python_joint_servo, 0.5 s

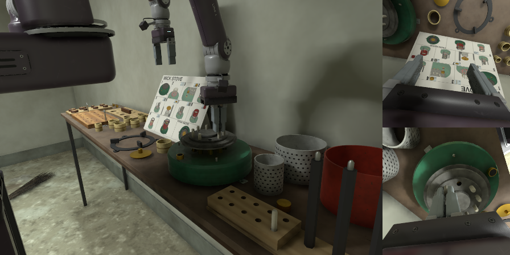R joints -11 30 62 63 0 25 -55, 437 -117 145, -1 0 -100, -91 42 1, 8. L joints 7 38 -3 102 1 43 -8, 486 240 338, 0 -1 -100, 0 100 -1, 94. Torso joints 880. Base. Camera -36 -625 352, 57 77 -28, 80 -60 -6
right.servo_j([-0.186, 0.530, 1.073, 1.103, 0.006, 0.440, -0.961])
right.gripper.move(0.008)
left.servo_j([0.124, 0.669, -0.056, 1.783, 0.012, 0.744, -0.134])
left.gripper.move(0.094)
torso.move(0.880)
base.move(0.000, 0.000, 0.000)

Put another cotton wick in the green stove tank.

right.servo_j([-0.190, 0.580, 1.072, 1.074, -0.013, 0.421, -0.940])
right.gripper.move(0.023)
left.servo_j([0.124, 0.670, -0.056, 1.781, 0.012, 0.745, -0.134])
